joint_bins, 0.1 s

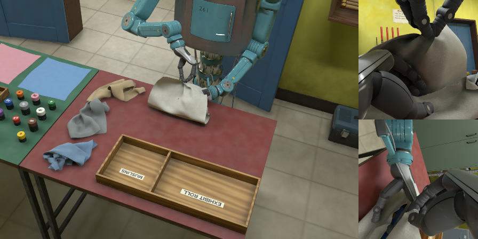R joints 32 28 -48 126 32 -70 -34, 423 -40 906, 53 -4 -85, 6 100 0, 0, tips 15 43 122, 21 57 125, 4 52 122. L joints 4 -1 -20 80 -65 24 96, 468 -35 812, 37 -79 -49, -76 5 -64, 23, tips 15 -28 124, 21 -66 125, 4 -66 126. Torso joints 321. Base. Camera 1761 282 2025, -69 -17 -70, -29 95 6

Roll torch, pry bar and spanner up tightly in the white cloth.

128 128 128 128 128 128 128 0 128 128 128 128 128 128 128 128 128 128 128 128 128 128 128 128 62 128 128 128 128 128 128 128 128 128 128 128 128 128
